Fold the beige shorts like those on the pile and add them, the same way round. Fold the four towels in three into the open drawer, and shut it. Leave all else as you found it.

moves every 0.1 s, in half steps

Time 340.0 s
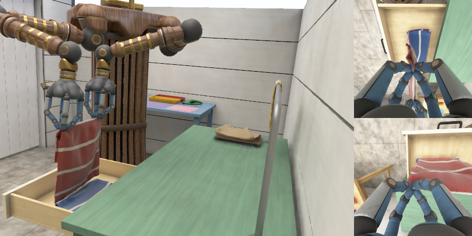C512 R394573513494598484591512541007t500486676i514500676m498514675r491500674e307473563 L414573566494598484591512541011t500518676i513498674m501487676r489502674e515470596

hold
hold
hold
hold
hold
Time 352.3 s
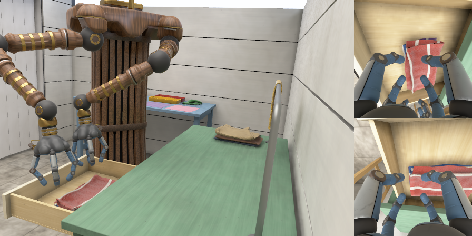C512 R386629516519596482591489541070t500455679i544500679m500545679r455500679e300501572 L406629569519597482591490541070t500545679i544500679m500455679r455500679e481507594

R517450494509498510500 L518450496509500508500
R519450494509500510500 L520450496509500508500
R523450495509500510500 L523450493509498510500
R527446493507498510500 L525448492509498510500e550474499
R530446490507498510500 L529448493509500508500e548468499
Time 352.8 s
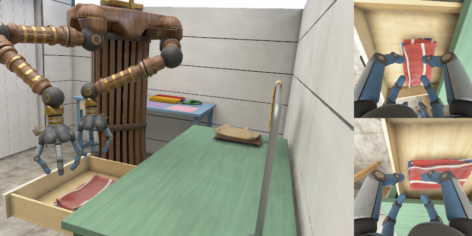C512 R392616514511599490591494541070t500455679i544500679m500545679r455500679e307488562 L411616567511599490591494541070t500545679i544500679m500455679r455500679e496500593

R532446490509498510500 L533446491507500508500
R536446488509500510500 L538446488507498510500
R540446487507500508500e550466461 L541446485509498510500
R546446487507498508500 L546448485509498510500
R544450488509498508500 L542450486509500508500
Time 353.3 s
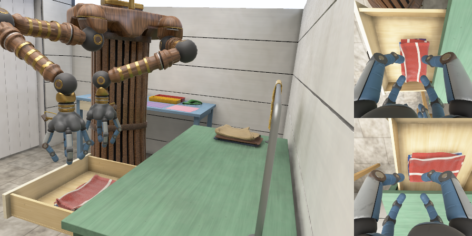C512 R402601510502600497591499542070t500455679i544500679m500545679r455500679e319478552 L421601563502600498591499542070t500545679i544500679m500455679r455500679e513493594

R527470493 L525470494
R506490500501500502500
R497498503 L497500505
hold
hold
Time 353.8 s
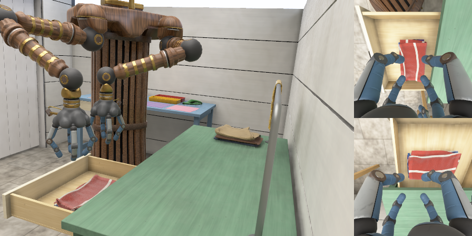C512 R405598509500600500591500542070t500455679i544500679m500545679r455500679e323476549 L424598562500600500591500541070t500545679i544500679m500455679r455500679e517492595

hold
L505498503
hold
R501496502
hold
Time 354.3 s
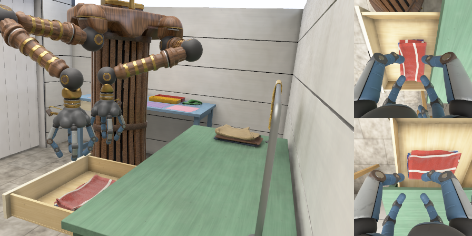C512 R405598509500600500591500542070t500455679i544500679m500545679r455500679e323476549 L425598562500600500591500541070t500545679i544500679m500455679r455500679e517492595

hold
hold
B500500503
R501498504 B500500513
B500500527
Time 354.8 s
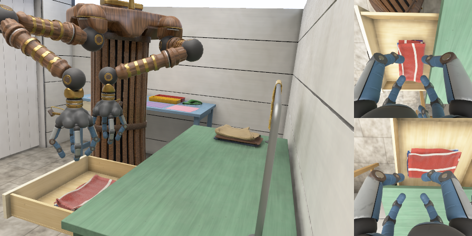C512 R409598508501600500590500544070t500455679i544500679m500545679r455500679e325476548 L428598562501600500590499544070t500545679i544500679m500455679r455500679e519492597

B500500540
B500500550
L503498503 B500501559
B500501567
B500501573
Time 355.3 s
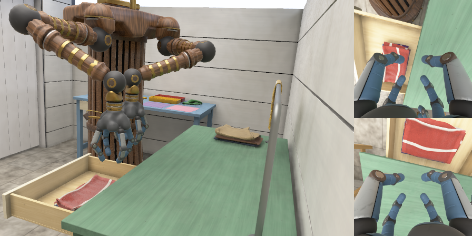C512 R450598509500600500578500562070t500455679i544500679m500545679r455500679e356476530 L456598565500600500578500562070t500545679i544500679m500455679r455500679e536492617

B500500575
B499500575
B499501573
B500501568
B500500560
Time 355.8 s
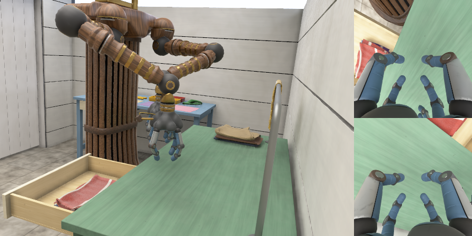C512 R494598520500600500560500580070t500455679i544500679m500545679r455500679e402476517 L486598577500600500561500580070t500545679i544500679m500455679r455500679e551492650

B500500552
B500500541
B500500529
B500500515
hold
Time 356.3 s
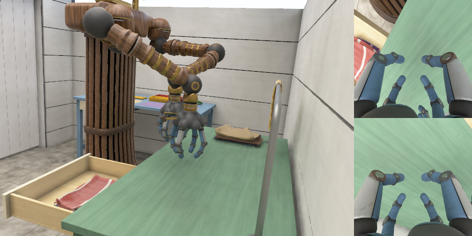C512 R516598531500600500549500587070t500455679i544500679m500545679r455500679e426476515 L501598586500600500549500587070t500545679i544500679m500455679r455500679e556492667

hold
R514492525503502495500t500497500i503500500m500503500r498500500 L519486527496496499500 B500500500
R530484547507502489500t500492500i508500500m500508500r493500500 L541476556489492499500
R538480559508502487500t500493500m500507500 L554470569487490498500e554474577
R537482557506502486500 L549472568487492498500e547472575
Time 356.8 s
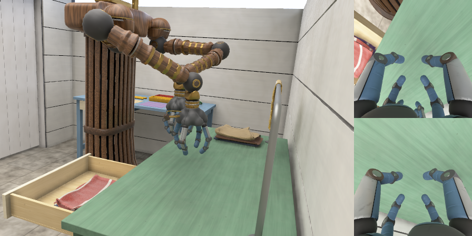C512 R523595540508600504550492586083t500448679i551500679m500551679r450500679e426477515 L510593596502600493544506589070t500545679i544500679m500455679r455500679e564488679

R534484554508502485500 L547474562489492497500e544474578
R533486550508502487500 L547476561489492497500e538480578
R535486550508502487500e508516499 L546476559489492499500e538478584
R536486553508502485500 L549478560489490499500e531484584
R538484553508504485500 L551476561489490497500e528484588
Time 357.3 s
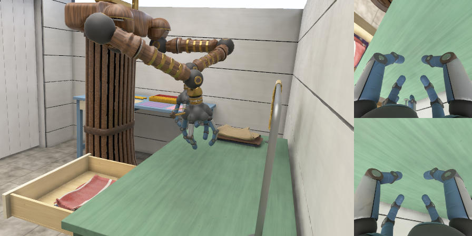C512 R533591554521597511550480584084t500448679i552500679m500552679r448500679e428481515 L523587611505598481537516592070t500545679i544500679m500455679r455500679e575481702

R534490554508502487500 L550482564489492497500e526484593
R536488552508502487500 L553480559489492497500
R536490552508502485500 L550482557489492497500
R536492552508502485500 L550484557489490497500
R537492551508502485500e520530504 L553486559489490499500e506494597
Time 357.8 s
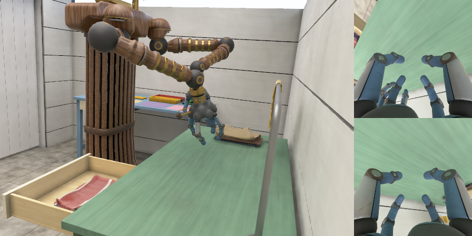C512 R544589568533593517548467581084t500448679i552500679m500552679r448500679e431488515 L538582627509595471530525592070t500545679i544500679m500455679r455500679e581478728

R538492553508504485500 L553488559489492499500e502490598
R538494553508504487500 L553488559489492497500e498492597
R538496553508502487500 L552490557487492498500e492500599
R537498551508502485500 L552492557487490498500e488502599
R536498552508502485500 L552494557489490497500
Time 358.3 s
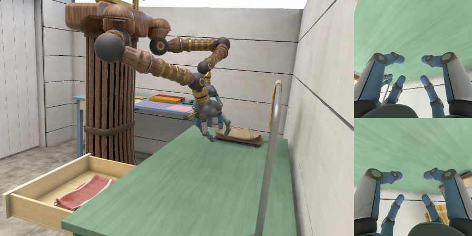C512 R556588582545586523546456577084t500448679i552500679m500552679r448500679e436497516 L553579642513591461522535591070t500545679i544500679m500455679r455500679e580476756

R537498549508502485500 L554496556489492497500
R539500550508502485500 L554500556489492497500
R539500550508502487500 L556500556489490497500
R537500551508504487500 L556500556487490498500e467508586
R537500551508504485500 L556500556487492498500
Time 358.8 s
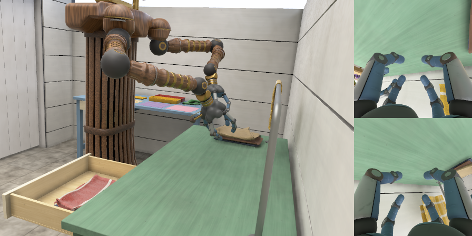C512 R567588595556578528541444572084t500448679i552500679m500552679r448500679e441511519 L568579656518586452516545588070t500545679i544500679m500455679r455500679e572479782

R539500550508502485500 L555500554489492497500
R539500548508502485500 L555500554489490497500
R539502548508504485500 L556502551486490496500
R541502548508504485500e524560528 L556502551487490498500e463508560
R541502548508502485500e524558530 L558502551489492497500e467500548
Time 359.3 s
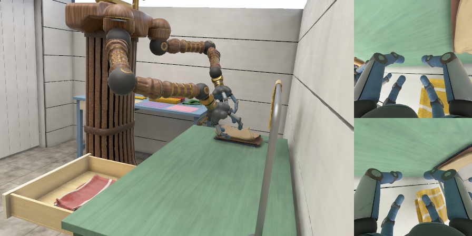C512 R579588608566568532535434567084t500448679i552500679m500552679r448500679e447528525 L584579670524580445509555583070t500545679i544500679m500455679r455500679e561481803

R541504548508502485500e524562534 L558502551489492497500e466504545
R540506546508504487500 L558504549489490497500e467510542
R541504548508504485500 L560504548489490497500e470510537
R539504548508502485500 L560506548487492498500e472508532
R540506546508502485500 L560506548486492496500e477502526
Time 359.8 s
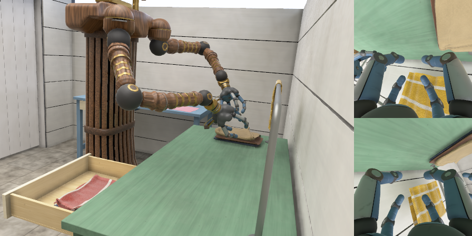C512 R591590622575556535527426561084t500448679i552500679m500552679r448500679e453544535 L602581683530572438504564577070t500545679i544500679m500455679r455500679e552482814

R540506546508504485500 L562506547488490495500e483504518
R540508546508504485500 L559510546489490497500e487508513
R542510545508504485500 L559512546489490497500
R542508545508504485500 L563508545489490497500
R542510545508502485500 L560512544489490497500
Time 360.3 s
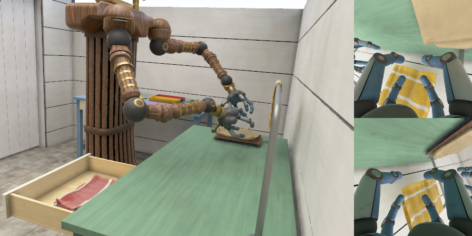C512 R603592633581545537520419556084t500448679i552500679m500552679r448500679e458560550 L618583694537565434499571570070t500545679i544500679m500455679r455500679e548483819

R539510542508502487500 L557512540489492497500
R521506525 L533508525493496498500
R504500505501502496500 L511500507
hold
R496498499
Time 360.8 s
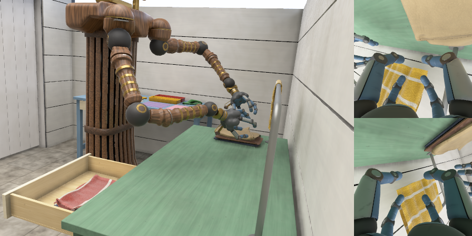C512 R608593639585538537515416553084t500448679i552500679m500552679r448500679e459567558 L626585700540561432498575566070t500545679i544500679m500455679r455500679e548482818

hold
hold
R497498497 L497498497
L494498494
R497498497
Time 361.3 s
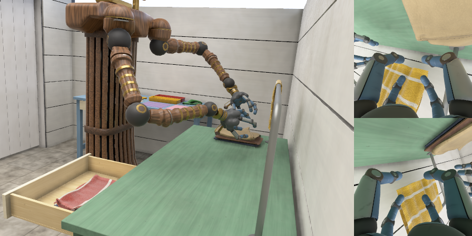C512 R608593639585538537515416553084t500448679i552500679m500552679r448500679e459567558 L626585699540561432498575566070t500545679i544500679m500455679r455500679e548483818

hold
hold
R506500494 L506504498t500501500i501500500m500499500r499500500
R515500489 L513510494497500499500t500502500i503500500m500498500r497500500
R519500488 L517512493
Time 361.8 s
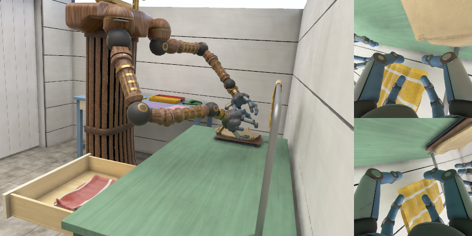C512 R611593638585539537515416553084t500448679i552500679m500552679r448500679e461566558 L628587699540560431498576565072t500546679i546500679m500454679r454500679e549484817

R519500488 L517510493497502499500
R517500488 L517508493t500501500
R515500489 L517508493499502498500
R516500491 L517508493499500496500
R516500491 L518508492499500496500
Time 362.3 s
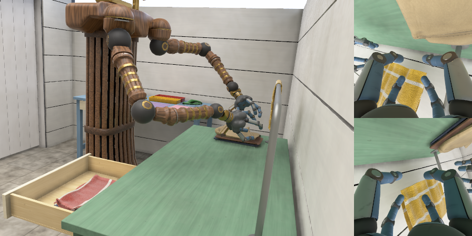C512 R616594635585538537515416553084t500448679i552500679m500552679r448500679e465563557 L633590697540559430501577564074t500547679i547500679m500453679r452500679e553485812

R514500491 L517508493497502499500
R515498489 L518506492
R516498491 L516506491499500498500
R515498493 L517504493499500498500
R513500494 L517504493497502499500
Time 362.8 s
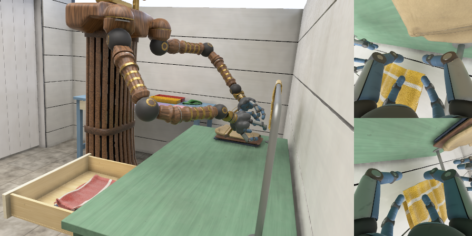C512 R621594633585538537515416553084t500448679i552500679m500552679r448500679e470560556 L639592695539557428502578563074t500547679i547500679m500453679r452500679e558485807

R514498491 L518502492
R514500491 L518502490499500498500
R513498494 L518502490499500496500
R513498494 L518502492497502497500
R513498494 L518500492
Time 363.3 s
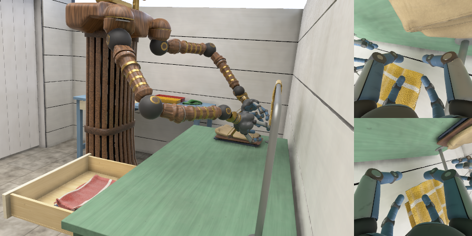C512 R626594631585538537515416553084t500448679i552500679m500552679r448500679e474557556 L645593693539555426505579561074t500547679i547500679m500453679r452500679e562485802

R513498496 L520500489
R513498502 L519500488499500498500
R514498506 L517500488497502499500
R516498510 L513500489497502499500
R516498512 L512498484
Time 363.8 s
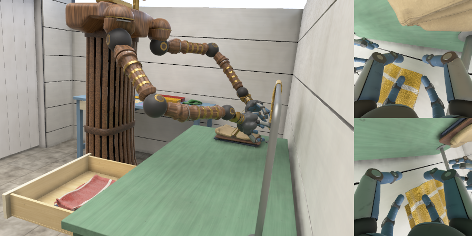C512 R630594632585538537515416553084t500448679i552500679m500552679r448500679e478556558 L650594690538553425506580560074t500547679i547500679m500453679r452500679e566485795

R514498512 L509498482499500498500
L504496486
hold
R497498499
hold
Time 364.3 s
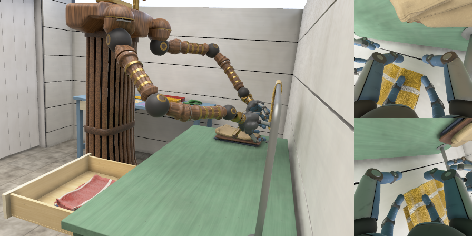C512 R632595634585538537515416553084t500448679i552500679m500552679r448500679e480555560 L651594687539553425506580559074t500547679i547500679m500453679r452500679e567486794

L497498499
hold
R495498497
hold
hold
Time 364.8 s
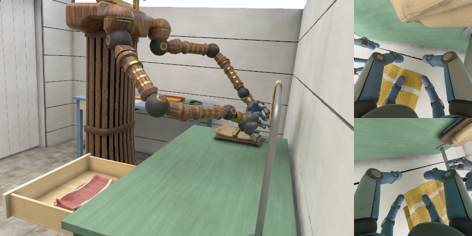C512 R632595634585538537515416553084t500448679i552500679m500552679r448500679e480556559 L652594687539553425506580559074t500547679i547500679m500453679r452500679e567486793

hold
R497498499 L498498501501500497500
L499500503505500496500
L499502503510500497500
L499502504513500496500
L499502504515500495500
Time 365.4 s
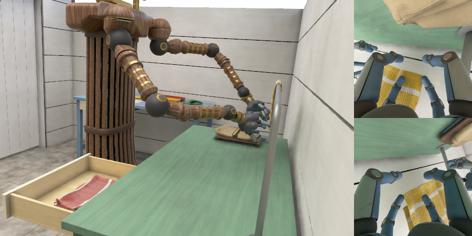C512 R632595634585538537515416553084t500448679i552500679m500552679r448500679e480555559 L652595688540556428509576564074t500547679i547500679m500453679r452500679e567485794

L500502506515500495500
L500502506515500493500
L500502506515500493500
L499502504511500496500
L499498503508500498500
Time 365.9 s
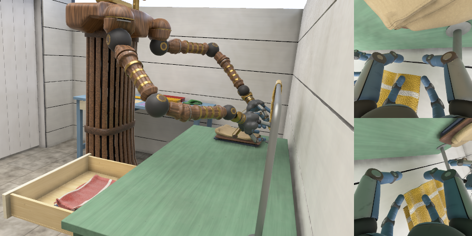C512 R632595634585538537515416553084t500448679i552500679m500552679r448500679e480555559 L653596691543563436512567574074t500547679i547500679m500453679r452500679e567484794

hold
L497498499
hold
hold
hold
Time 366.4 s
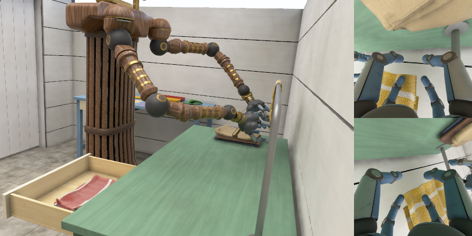C512 R632595634585538537515416553084t500448679i552500679m500552679r448500679e480555559 L653597691543564437513565575074t500547679i547500679m500453679r452500679e567484794

hold
L496496499
hold
hold
hold
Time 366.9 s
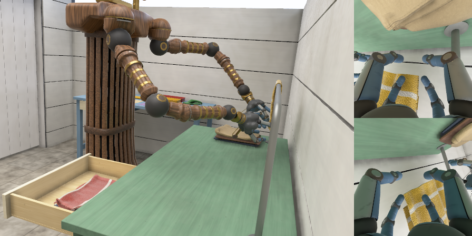C512 R632595634585538537515416553084t500448679i552500679m500552679r448500679e480555559 L653596691543564437513565575074t500547679i547500679m500453679r452500679e567484794

hold
hold
hold
hold
hold
